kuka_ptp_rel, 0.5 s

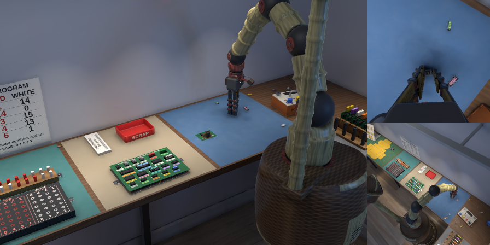R joints 28 29 32 81 0 39 -40, 577 -288 25, 0 0 -100, 21 -98 0, 25. Torso joints 248. Base. Camera -520 1213 990, 60 -63 -49, -73 -69 -1

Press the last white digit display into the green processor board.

GRIP(0.0)
